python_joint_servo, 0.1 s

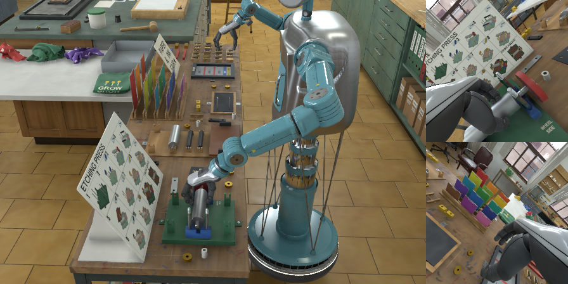R joints -19 61 45 136 67 -87 22, 352 -417 210, 0 0 -100, 100 0 0, 60, tips 15 10 124, 21 84 125, 4 85 125. L joints 26 92 -48 87 101 -26 -11, 426 574 66, 0 -1 -100, -100 1 0, 34, tips 15 -22 124, 24 -71 125, 7 -71 125. Torso joints 351. Base. Camera 353 1636 949, 3 -85 -53, -100 -3 0
right.servo_j([-0.333, 1.058, 0.793, 2.369, 1.166, -1.515, 0.390])
right.gripper.move(0.060)
right.move_thumb(0.015, 0.010, 0.124)
right.move_index(0.021, 0.084, 0.125)
right.move_middle(0.004, 0.085, 0.125)
left.servo_j([0.449, 1.602, -0.834, 1.523, 1.759, -0.452, -0.185])
left.gripper.move(0.034)
left.move_thumb(0.015, -0.022, 0.124)
left.move_index(0.024, -0.071, 0.125)
left.move_middle(0.007, -0.071, 0.125)
torso.move(0.351)
base.move(0.000, 0.000, 0.000)

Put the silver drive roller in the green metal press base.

right.servo_j([-0.335, 1.056, 0.795, 2.368, 1.167, -1.515, 0.387])
right.move_thumb(0.015, 0.009, 0.124)
left.servo_j([0.449, 1.606, -0.833, 1.528, 1.758, -0.453, -0.181])
left.gripper.move(0.019)
left.move_thumb(0.017, -0.051, 0.115)
left.move_index(0.022, -0.055, 0.121)
left.move_middle(0.006, -0.057, 0.120)
